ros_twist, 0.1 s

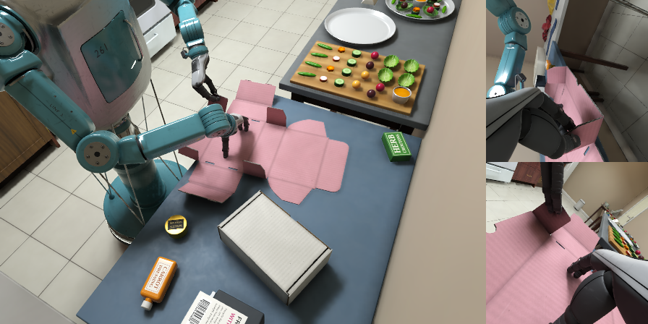R 484 -10 14, 2 3 -100, 10 99 3, 96, tips 15 -13 123, 21 106 124, 3 110 125. L 373 112 64, 56 0 -83, -7 100 -5, 0, tips 16 -37 124, 21 -51 125, 4 -51 125. Base. Camera 783 -652 790, -25 57 -78, 94 33 -5

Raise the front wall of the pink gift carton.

right_twist: {linear: {x: 0.003, y: -0.001, z: -0.002}, angular: {x: 0.02, y: 0.02, z: 0.06}}
right_gripper: {position: 0.091}
right_thumb: {thumb_x: 0.000, thumb_y: 0.000, thumb_z: 0.000}
right_index: {index_x: 0.000, index_y: 0.000, index_z: 0.000}
right_middle: {middle_x: 0.000, middle_y: 0.000, middle_z: 0.000}
left_twist: {linear: {x: 0.061, y: -0.005, z: 0.018}, angular: {x: 0.00, y: 0.00, z: 0.00}}
left_gripper: {position: 0.000}
left_thumb: {thumb_x: 0.000, thumb_y: 0.000, thumb_z: 0.000}
left_index: {index_x: 0.000, index_y: 0.000, index_z: 0.000}
left_middle: {middle_x: 0.000, middle_y: 0.000, middle_z: 0.000}
cmd_vel: {linear: {x: 0.000, y: 0.000}, angular: {z: 0.00}}
